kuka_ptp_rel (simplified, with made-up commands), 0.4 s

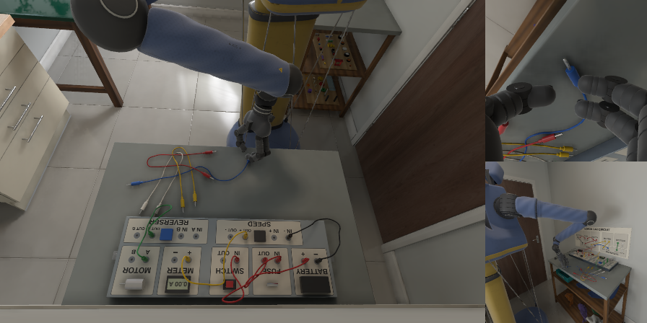R joints 77 42 -126 128 -77 -52 157, 494 -305 26, 29 -25 -92, 88 45 15, 22, tips 0 -23 159, 15 22 160, -15 21 160. Torso joints 869. Base. Camera 961 -482 793, -49 17 -86, 21 97 8

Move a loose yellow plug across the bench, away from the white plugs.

PTP_REL {A1 9.68, A2 -2.76, A3 -5.51, A4 5.98, A5 -1.21, A6 5.25, A7 7.32}
GRIP(21.6)
SET_torso({t1 0.9})
